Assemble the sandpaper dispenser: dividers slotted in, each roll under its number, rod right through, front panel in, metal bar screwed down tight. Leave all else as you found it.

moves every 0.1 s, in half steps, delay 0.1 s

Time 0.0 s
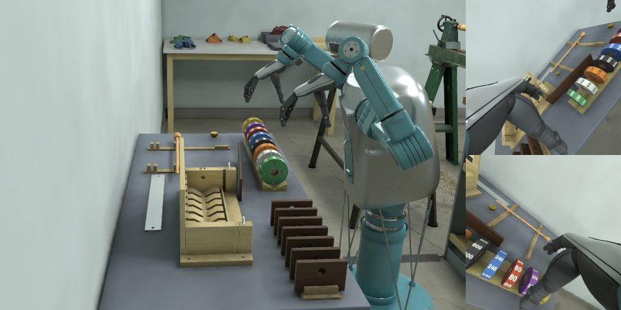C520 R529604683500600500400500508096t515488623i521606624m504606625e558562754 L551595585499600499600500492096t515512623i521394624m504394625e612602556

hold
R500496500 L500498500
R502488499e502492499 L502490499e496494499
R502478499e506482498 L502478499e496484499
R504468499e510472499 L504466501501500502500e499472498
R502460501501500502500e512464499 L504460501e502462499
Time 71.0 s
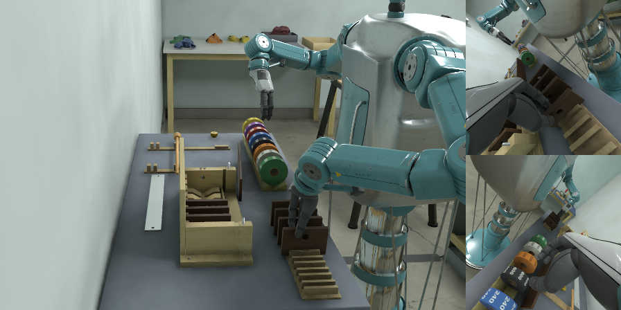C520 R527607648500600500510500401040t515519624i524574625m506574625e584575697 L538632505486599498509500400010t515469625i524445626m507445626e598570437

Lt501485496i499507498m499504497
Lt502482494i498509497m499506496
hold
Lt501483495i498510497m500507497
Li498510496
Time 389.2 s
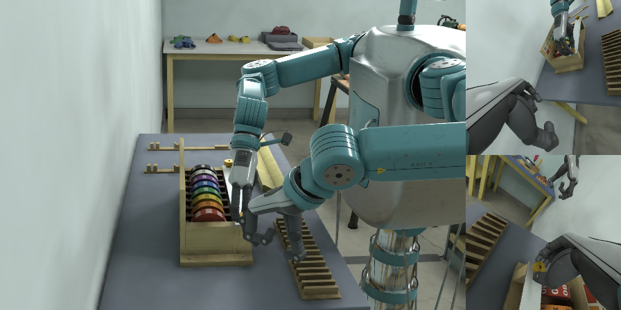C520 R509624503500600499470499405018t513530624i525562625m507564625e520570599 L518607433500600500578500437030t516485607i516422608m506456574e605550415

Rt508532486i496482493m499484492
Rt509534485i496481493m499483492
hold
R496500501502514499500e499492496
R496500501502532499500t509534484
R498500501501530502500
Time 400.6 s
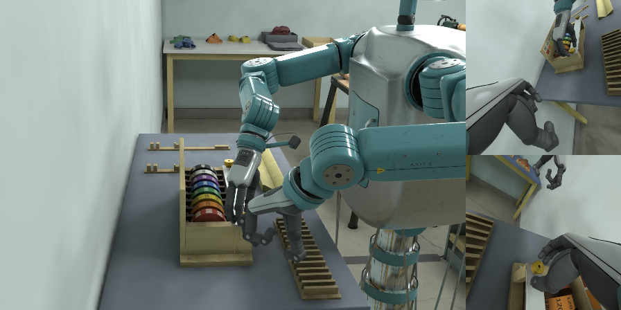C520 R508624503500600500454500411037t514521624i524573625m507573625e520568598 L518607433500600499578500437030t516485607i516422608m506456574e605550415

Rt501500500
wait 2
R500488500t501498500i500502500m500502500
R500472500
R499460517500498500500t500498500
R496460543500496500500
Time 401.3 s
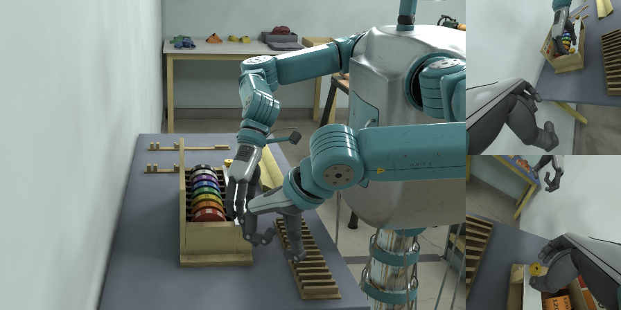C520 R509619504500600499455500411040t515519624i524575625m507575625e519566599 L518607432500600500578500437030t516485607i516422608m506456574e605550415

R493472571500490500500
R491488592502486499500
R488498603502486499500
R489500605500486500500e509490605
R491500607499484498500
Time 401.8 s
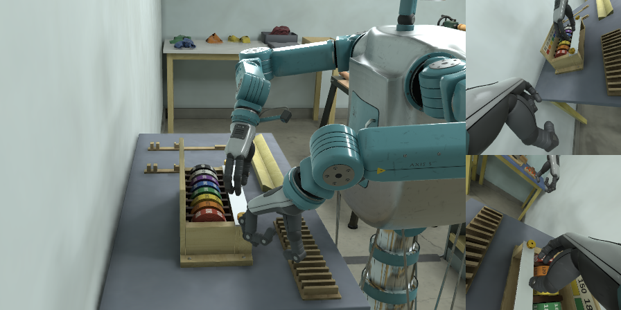C520 R506615528499600500465499406041t515519624i524575625m507575625e518563623 L518607433500600500578500437030t516485607i516422608m506456574e605550415

R491500607501484498500
R489500605502484499500
R489502605502486499500
R489502605500486500500
R490500605500484500500e545486577
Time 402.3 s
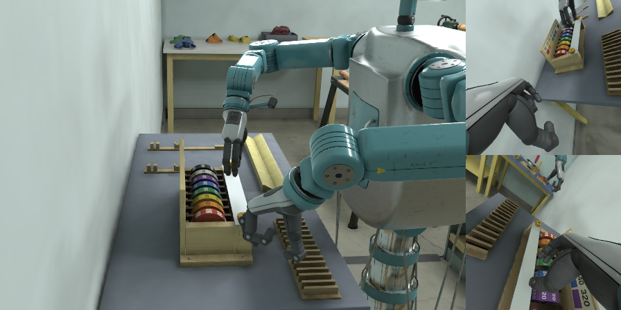C520 R503615556500600500478499402041t515519624i524575625m507575625e528561649 L518607433500600500578500437030t516485607i516422608m506456574e605550415

R490500605502484499500
R489500605502484499500
R489506599502486499500
R491512586502488499500
R494522558500492500500
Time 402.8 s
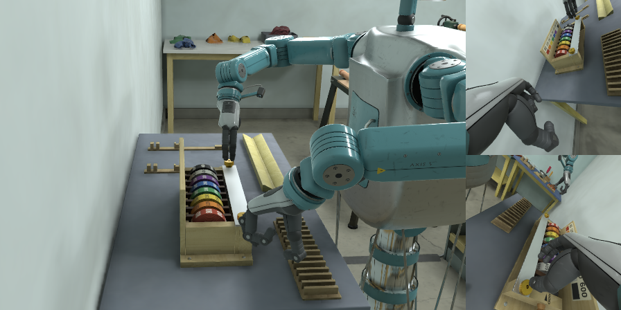C520 R500616582500600500491500400041t515519624i524575625m507575625e540560665 L518607433500600500578500437030t516485607i516422608m506456574e605550415

R497534526
R499536504502498499500
R499530498
R500520500
hold
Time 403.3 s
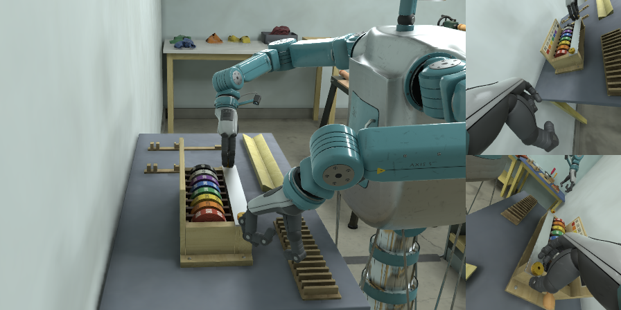C520 R500624586500600500493500400041t515519624i524575625m507575625e541563665 L518607433500600499578500437030t516485607i516422608m506456574e605550415

R500502500
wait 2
Rt500504500i500497500m499497500
Rt500505500i500495500m499495500
Rt500505500
Rt500505500i500495500m500495500
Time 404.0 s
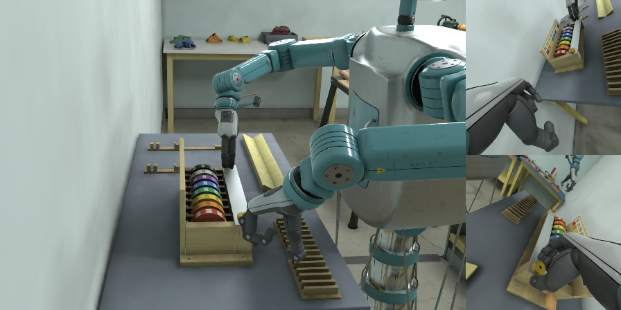C520 R500624586500600501493501400033t515523624i524571625m506571625e541563665 L518607433500600499578500437030t516485607i516422608m506456574e605550415

Rt500504500i500495500m500495500
Rt500504500i500495500m500495500
Rt500504500i500495500m500495500
Rt500504500i500495500m500495500
Rt500499500i500499500m500495500
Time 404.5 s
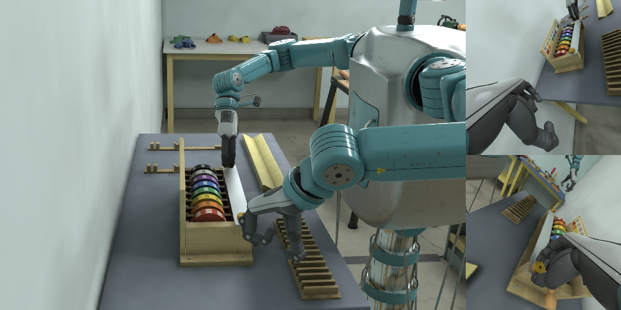C520 R500624585500600500493500400022t515526625i524564626m506563626e541563665 L518607433500600499578500437030t516485607i516422608m506456574e605550415

Rt501509498i499496499m500496499
Rt502523492i498490496m500491495
Rt503533487i498485495m499487493
Rt502526491i498488496m500489495
Rt502527490i498486496m500487495
Rt503530488i497484495m500486494
Rt503534485i497482493m499484492
Rt503535484i497482493m499484492
hold
R500500500500488500500
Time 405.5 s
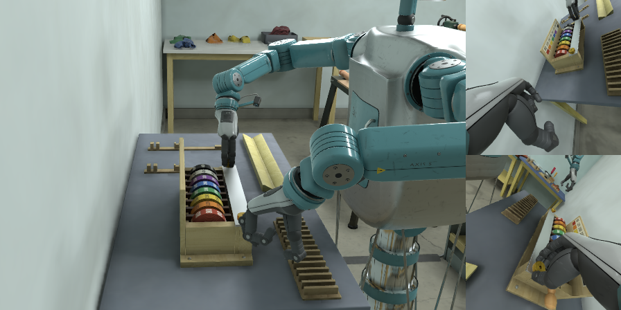C520 R500624586500600500493500400018t516530624i524563625m506562625e542563665 L518607433500600499578500437030t516485607i516422608m506456574e605550415

R500500500500472500500
R500498500500472500500
hold
R502500499500496500500
hold
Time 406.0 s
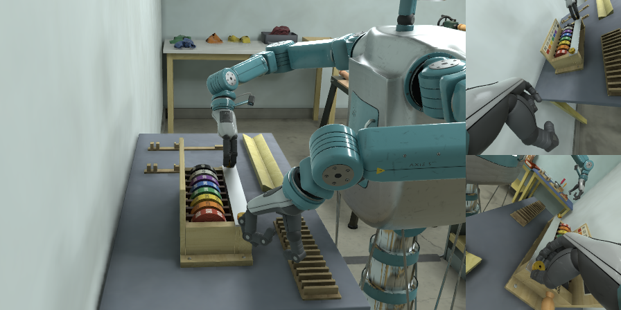C520 R500624586500600500508500400017t519530624i525564625m506562625e540564663 L518607433500600499578500437030t516485607i516422608m506456574e605550415

Rt498534485i496481493
R502498499500506500500t499537483i496479492m500483492
R502500499500538500500t499539481i496478491m500483491e515486516
R502500499500568500500t499539480
R502500499500558500500m498482491
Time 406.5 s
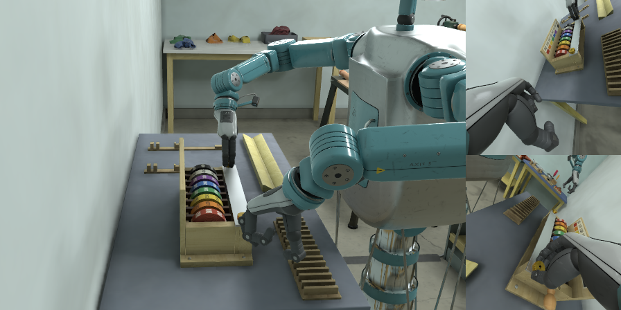C520 R500624586500600501482501402018t514530624i524563625m508563625e543562667 L518607433500600499578500437030t516485607i516422608m506456574e605550415

R500498500498526501500
hold
Rt509538481i497480492m500479490
R494498500
R494500500502508499500
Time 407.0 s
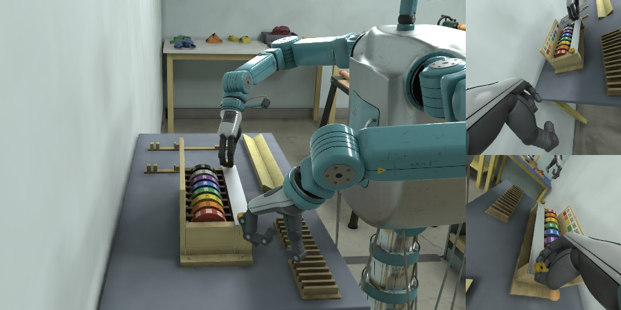C520 R500624586500600500471500404017t511531624i524562625m508564625e544562668 L518607433500600499578500437030t516485607i516422608m506456574e605550415

R498500501502534499500
R498500501501558502500t509539481
R498500501501568502500
R496498501500562500500t514539481i497482493m496478489
R493498504500538500500t518539481i497484493m495477488
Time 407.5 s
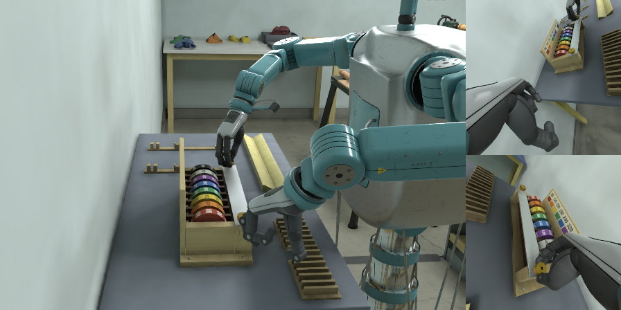C520 R501624585500600500432500426014t503532622i525558624m511564625e546564669 L518607432500600500578500438030t516485607i516422608m506456574e605550415

hold
Rt522539481m493476488
Rt523539480m493476487
hold
R493498504502516501500t525540479
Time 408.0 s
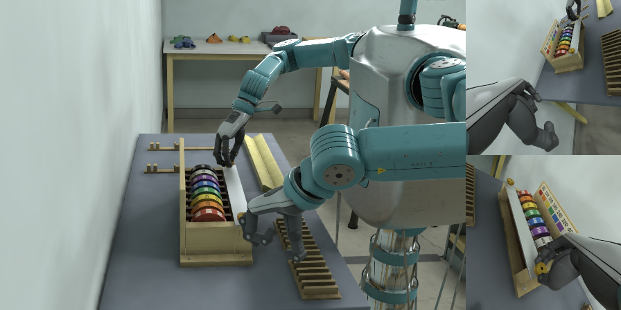C520 R501624585500600499429500430014t504532622i525557624m508564625e546564669 L518607433500600500578500437030t516485607i516422608m506456574e605550415

R493498504502536501500
R493498506500534500500t526540478
R493498506500518500500
hold
Ri494485493m497475487
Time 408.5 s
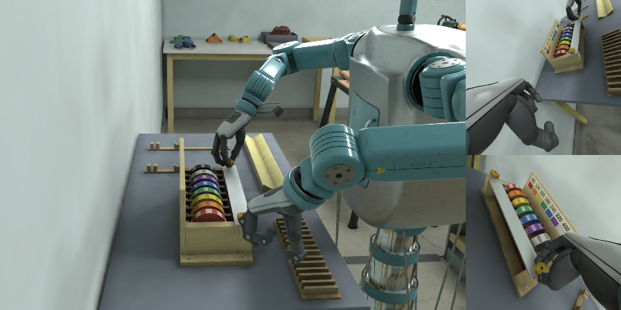C520 R501624585500600499418499443013t504533622i526558624m507564625e545566668 L518607433500600499578500437030t516485607i516422608m506456574e605550415

hold
R495498504502510499500t526539479i494483492
R497498503502528499500
R497498503502538501500e483506484
R497498503502528501500
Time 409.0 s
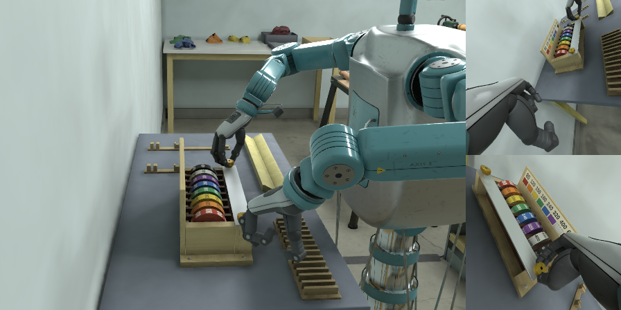C520 R500624585500600500411499454015t504532622i523560625m507563625e544567667 L518607433500600499578500437030t516485607i516422608m506456574e605550415

hold
R497498505
hold
hold
R497498505502518499500
R497498505502536499500
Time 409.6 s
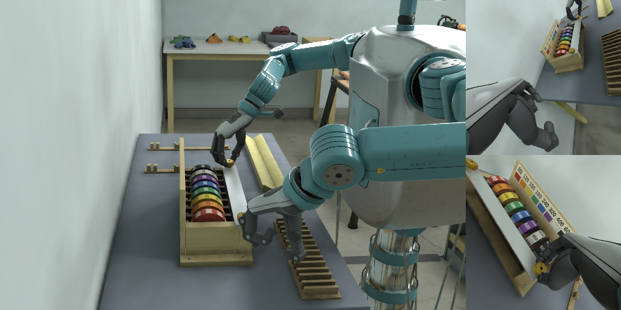C520 R500624585499600500408499461014t504532622i523560625m507563625e543567666 L518607432500600500578500437030t516485607i516422608m506456574e605550415

R497498505500536500500
hold
R497498505502510499500
hold
hold
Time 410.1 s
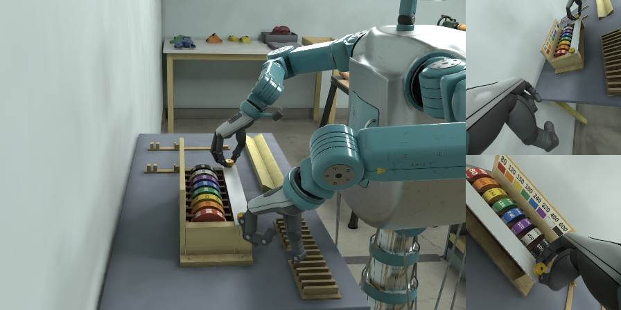C520 R500624585499600499403499474013t502533622i523559624m507563625e541569663 L518607432500600500578500437030t516485607i516422608m506456574e605550415

R498498507502524499500
R498498507502540499500
R498498507502534499500
hold
hold
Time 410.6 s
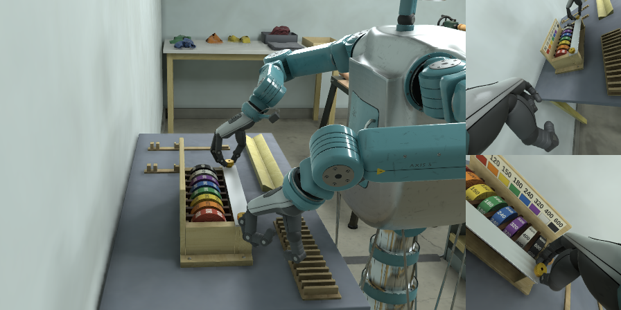C520 R500624585499600499400499491012t499533621i523558624m508563625e539572660 L518607432500600500578500437030t516485607i516422608m506456574e605550415

hold
R500498508504526499500
R500496508504542499500
R500496508503534497500
Rt531539480m497476487
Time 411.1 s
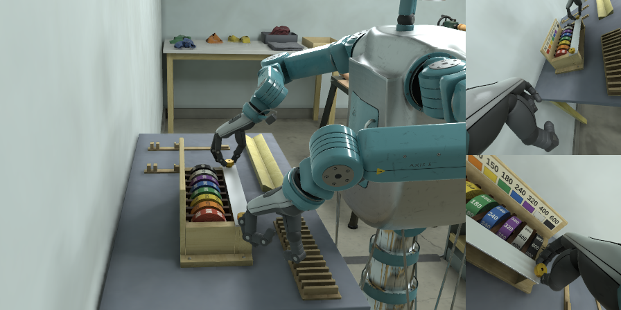C520 R500624584499600499400499507011t497534620i522557624m508563625e537574656 L518607432500600500578500438030t516485607i516422608m506456574e605550415

hold
hold
Rt523531488i498488494m497481490
Rt510510498i499496498m499493497
Rt500499500i500501500m501500500
Rt501498500i500502500m501501500
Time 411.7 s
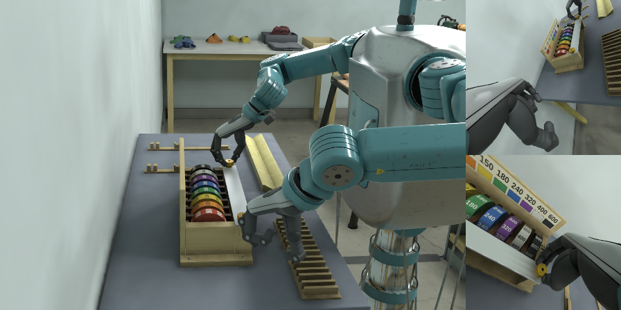C520 R500624584499600499400499508011t496535620i523557623m507564625e536574656 L518607432500600500578500437030t516485607i516422608m506456574e605550415

Rt502497500i499502500m500501499
Rt502497500i499503500m500501499
Rt504492501i500507500m500504499
Rt511488503i500515501m499509500
Rt513490504i500518501m499510500
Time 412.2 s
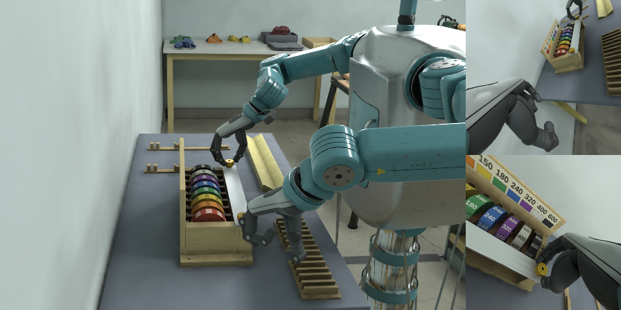C520 R500624585500600500401500510023t498528620i524563624m508569625e536574656 L518607432500600500578500437030t516485607i516422608m506456574e605550415

Rt513495503i500511501m499504500
Rt508499502i500501501m499498500
Rt505500501
Rt503500500
R500502500t502500500
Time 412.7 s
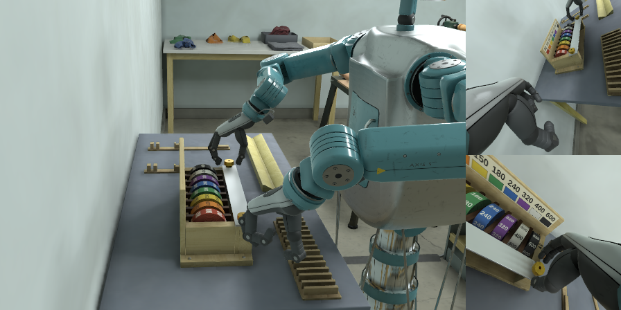C520 R500624586500600500401500511038t513521624i523574626m506573625e536574656 L518607433500600499578500437030t516485607i516422608m506456574e605550415

hold
hold
R500500500500458500500e520476534
R500500500500414500500
R501500502500396500500
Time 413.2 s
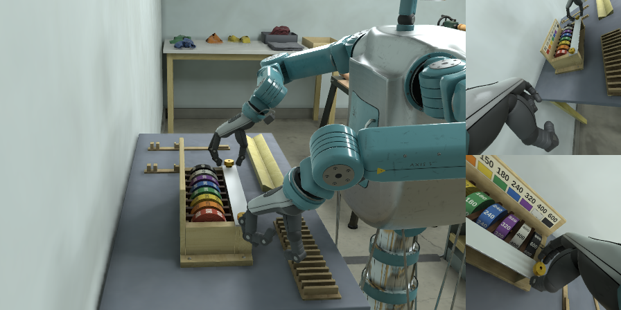C520 R500624585500600501400500490037t515521624i523573626m506573625e540570662 L518607432500600500578500437030t516485607i516422608m506456574e605550415

R501500502499396498500
R500498500498404499500e521454531
R500498500498412499500
R498498501498418501500
R496498501498422501500
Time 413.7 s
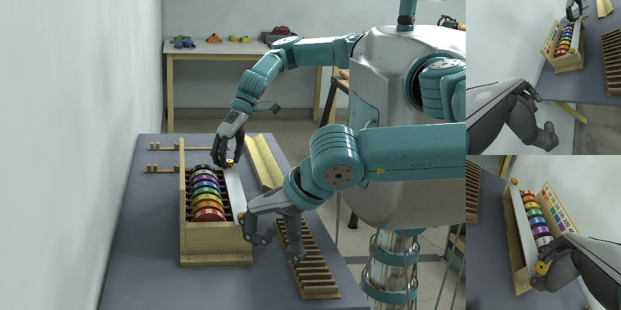C520 R500624586501600501444501417037t515521624i523573626m506573625e545560669 L518607433500600500578500438030t516485607i516422608m506456574e605550415

R498498501498422501500
R500498500500416500500
R501500498499406498500
R501500498499400498500
R501500498498396501500e446510434
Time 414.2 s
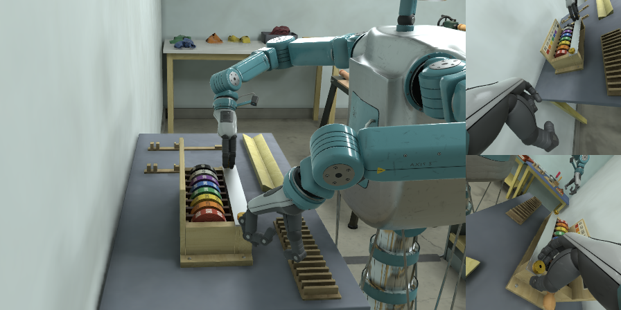C520 R500624586500600501518501402037t515521624i523573626m506573625e536563660 L518607433500600499578500438030t516485607i516422608m506456574e605550415

R499498498498422501500
R499498498500462500500
hold
R501500502
hold
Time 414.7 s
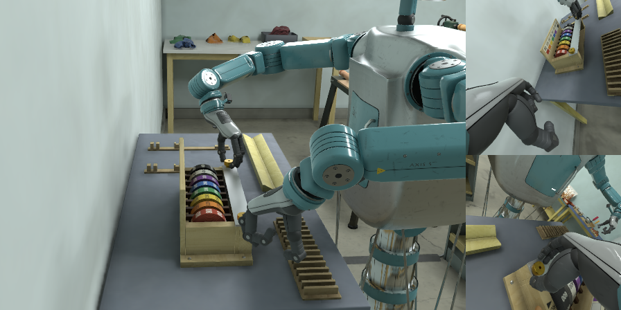C520 R500624585500600500559500419037t515521624i523573626m506573625e531563653 L518607433500600499578500437030t516485607i516422608m506456574e605550415

Rt500503500i500496500m500497500
Rt500505500i500494500m500496500
Rm500495500
Rt500504500i500494500m500496500
Rt500504500i500494500m500496500
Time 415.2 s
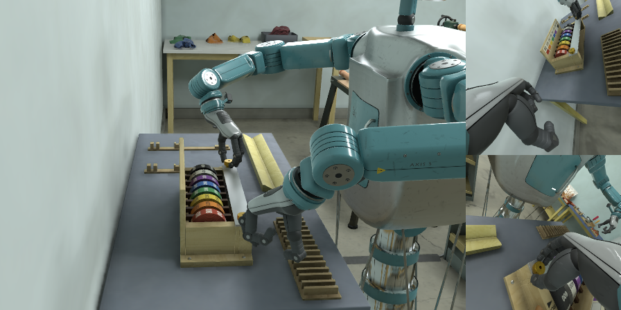C520 R500624586500600500559500419027t515525624i523567626m506568625e531563653 L518607433500600499578500437030t516485607i516422608m506456574e605550415

Rt500504500i500494500m500496500
Rt500504500i500499499m500496500
Rt500499500m500495500
Rt500502499i500497499m501500500
Rt502519494i499488497m500493496
Rt503531489i498482495m499487494
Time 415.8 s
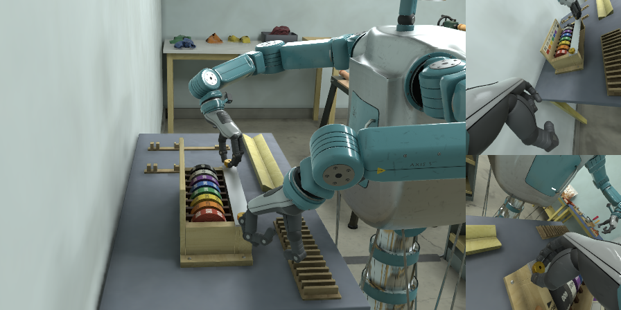C520 R500624586500600500559500419021t515528624i524563625m507564625e531563653 L518607433500600499578500437030t516485607i516422608m506456574e605550415

Rt503531488i497483494m499486494
Rt503531487i497482493
Rt503535485i496480492m499485493
Rt504538482i496478491m499483492
Rt504539480i495477490m499482491
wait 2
R499500498500520500500
R499500498500552500500
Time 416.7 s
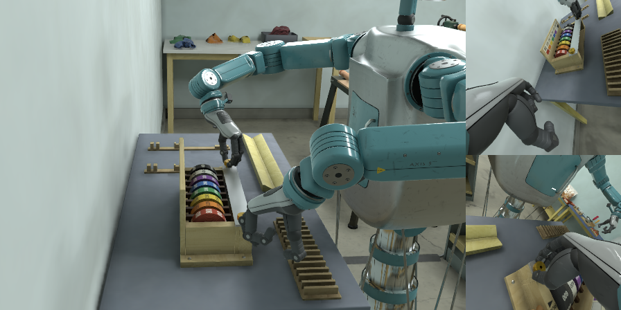C520 R500624586501600500554500416017t515531624i525562625m504563624e531563654 L518607433500600499578500437030t516485607i516422608m506456574e605550415

R499500498501574502500
R498500499501582502500e542484551
R495498497498562501500t511538481i496480491
R493498498498530501500
Rt518538482i495483493m500479490
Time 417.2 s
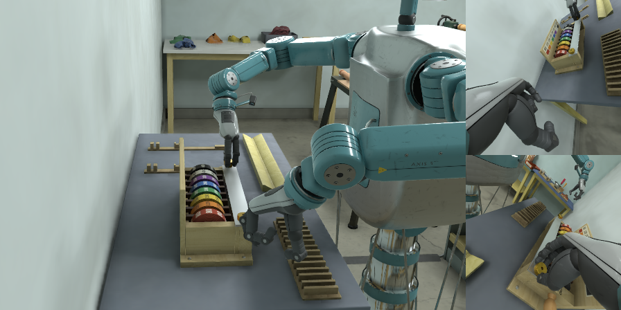C520 R501624586501600500505500400014t505532622i526557624m505564625e539561664 L518607433500600499578500437030t516485607i516422608m506456574e605550415

hold
Rt519538481
R491498498501508502500
R491498498501530502500t521539480i497481491
R492498500501546502500
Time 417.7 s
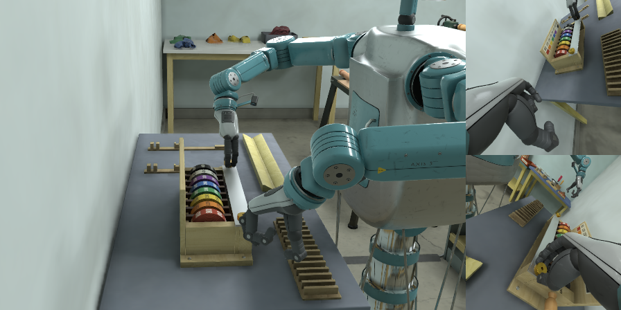C520 R501624586501600500497500400015t504531622i524558625m506564625e540561665 L518607433500600499578500437030t516485607i516422608m506456574e605550415

R492498500499536502500t523539480
hold
Rt524538480i492482491m499478489
hold
Rt525539479
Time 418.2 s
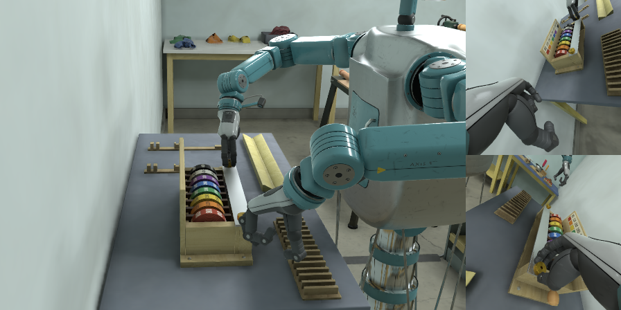C520 R501624585500600499482499402015t505532622i523560625m511564625e542560667 L518607433500600499578500437030t516485607i516422608m506456574e605550415

R496498501502520499500
R495498504502544501500
R494498502501544502500i498479491m494478488
hold
R495498504501510502500
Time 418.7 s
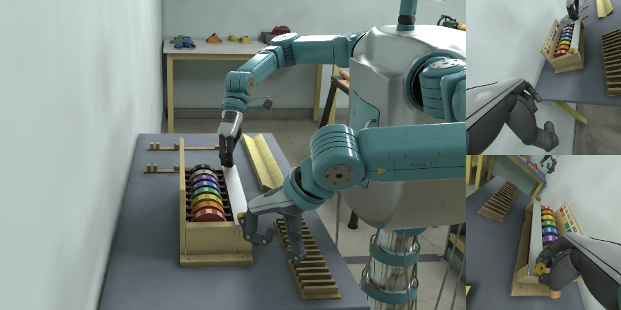C520 R500624585500600500461500408012t502533622i526558624m507563624e544560668 L518607433500600499578500437030t516485607i516422608m506456574e605550415

Ri494480490
Ri492478489m499480490
R498498501500508500500
R495498504502532499500i497478490m501482491
R499498502502548499500i493477488m502484492
